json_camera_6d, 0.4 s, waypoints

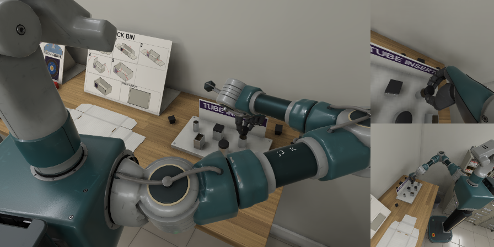R 198 16 885, 4 75 66, 73 -48 50, 20, tips 15 28 124, 24 63 125, 6 63 125, -11 43 56, -22 42 51. Base. Camera 1567, -4 -75 -66
{"arm": {"position": [0.198, 0.016, 0.885], "rotation": [-0.687, -0.464, 0.559, 0.726, -0.477, 0.495], "gripper": 0.020, "thumb": [0.015, 0.028, 0.124], "index": [0.024, 0.063, 0.125], "middle": [0.006, 0.063, 0.125], "ring": [-0.011, 0.043, 0.056], "little": [-0.022, 0.042, 0.051]}, "base": [0.000, 0.000, 0.000]}

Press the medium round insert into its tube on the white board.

{"arm": {"position": [0.199, 0.028, 0.896], "rotation": [-0.687, -0.465, 0.559, 0.726, -0.477, 0.495], "gripper": 0.006, "thumb": [0.017, 0.057, 0.113], "index": [0.022, 0.050, 0.120], "middle": [0.005, 0.048, 0.119], "ring": [-0.011, 0.043, 0.055], "little": [-0.021, 0.041, 0.052]}, "base": [-0.001, 0.000, 0.000]}
